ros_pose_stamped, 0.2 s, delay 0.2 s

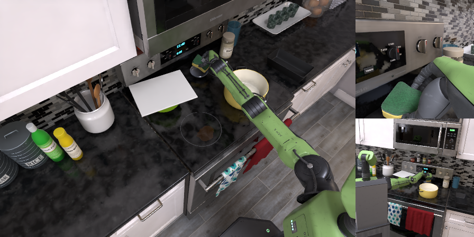R 454 -882 100, 53 -38 -76, -30 -92 26, 46, tips 16 14 125, 21 75 126, 4 75 126, -13 70 122. Camera 467 167 992, 7 -58 -81, -99 -12 -1
pose: {position: {x: 0.4545, y: -0.8825, z: 0.1003}, orientation: {x: 0.932, y: -0.104, z: 0.302, w: 0.171}}
gripper: {position: 0.0456}
thumb: {thumb_x: 0.0159, thumb_y: 0.0143, thumb_z: 0.1246}
index: {index_x: 0.0211, index_y: 0.0752, index_z: 0.1257}
middle: {middle_x: 0.0037, middle_y: 0.0747, middle_z: 0.1258}
ring: {ring_x: -0.0129, ring_y: 0.0703, ring_z: 0.1218}

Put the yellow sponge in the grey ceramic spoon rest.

pose: {position: {x: 0.4560, y: -0.8762, z: 0.0797}, orientation: {x: 0.936, y: -0.106, z: 0.294, w: 0.162}}
gripper: {position: 0.0307}
thumb: {thumb_x: 0.0147, thumb_y: 0.0197, thumb_z: 0.1247}
index: {index_x: 0.0211, index_y: 0.0726, index_z: 0.1253}
middle: {middle_x: 0.0039, middle_y: 0.0725, middle_z: 0.1252}
ring: {ring_x: -0.0127, ring_y: 0.0679, ring_z: 0.1213}
